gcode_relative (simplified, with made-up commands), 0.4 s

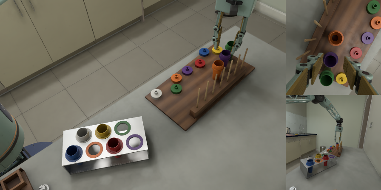R 907 -543 948, -2 1 -100, -26 97 1, 55. Base. Camera 174 -884 1633, 39 48 -79, 70 -71 -9

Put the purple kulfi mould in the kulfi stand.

G91 G1 X8.5 Y-1.5 Z-0.4
